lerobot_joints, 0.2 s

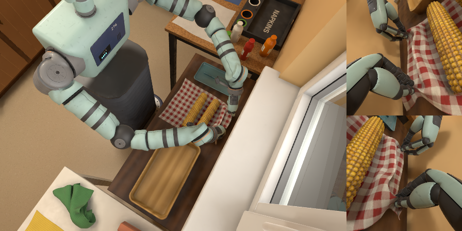R joints 62 19 -35 62 71 -68 -13, 643 -32 47, 18 -7 -98, 46 89 2, 0, tips 13 34 106, 19 43 106, 3 42 107. L joints 68 38 -58 67 93 -53 -19, 643 107 48, 17 6 -98, -44 90 -2, 0, tips 11 -30 105, 18 -39 105, 3 -40 106. Torso joints 207. Base. Camera 603 -333 984, -18 29 -94, 85 52 -1
{"right_j1.pos": 61.9, "right_j2.pos": 19.0, "right_j3.pos": -35.3, "right_j4.pos": 62.3, "right_j5.pos": 71.0, "right_j6.pos": -68.1, "right_j7.pos": -12.6, "right_grip.pos": 0, "right_thumb_x.pos": 12.6, "right_thumb_y.pos": 33.8, "right_thumb_z.pos": 105.9, "right_index_x.pos": 19.2, "right_index_y.pos": 43.0, "right_index_z.pos": 105.8, "right_middle_x.pos": 3.0, "right_middle_y.pos": 41.5, "right_middle_z.pos": 106.6, "left_j1.pos": 67.8, "left_j2.pos": 38.1, "left_j3.pos": -57.9, "left_j4.pos": 67.1, "left_j5.pos": 92.7, "left_j6.pos": -53.0, "left_j7.pos": -18.6, "left_grip.pos": 0, "left_thumb_x.pos": 10.9, "left_thumb_y.pos": -30.0, "left_thumb_z.pos": 104.9, "left_index_x.pos": 18.0, "left_index_y.pos": -39.5, "left_index_z.pos": 104.6, "left_middle_x.pos": 3.2, "left_middle_y.pos": -40.1, "left_middle_z.pos": 106.2, "t1.pos": 206.8, "forward.pos": 0.0, "left.pos": 0.0, "turn_left.pos": 0.0}

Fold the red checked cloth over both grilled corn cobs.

{"right_j1.pos": 58.6, "right_j2.pos": 22.5, "right_j3.pos": -36.1, "right_j4.pos": 74.5, "right_j5.pos": 69.9, "right_j6.pos": -72.3, "right_j7.pos": -7.3, "right_grip.pos": 0, "right_thumb_x.pos": 13.8, "right_thumb_y.pos": 48.1, "right_thumb_z.pos": 101.4, "right_index_x.pos": 16.3, "right_index_y.pos": 32.2, "right_index_z.pos": 101.5, "right_middle_x.pos": 4.1, "right_middle_y.pos": 34.5, "right_middle_z.pos": 102.7, "left_j1.pos": 67.6, "left_j2.pos": 43.5, "left_j3.pos": -60.1, "left_j4.pos": 78.2, "left_j5.pos": 89.0, "left_j6.pos": -52.6, "left_j7.pos": -12.8, "left_grip.pos": 0, "left_thumb_x.pos": 15.0, "left_thumb_y.pos": -53.4, "left_thumb_z.pos": 95.0, "left_index_x.pos": 15.1, "left_index_y.pos": -25.3, "left_index_z.pos": 97.9, "left_middle_x.pos": 4.3, "left_middle_y.pos": -31.0, "left_middle_z.pos": 101.2, "t1.pos": 206.9, "forward.pos": -0.1, "left.pos": 0.1, "turn_left.pos": 0.0}
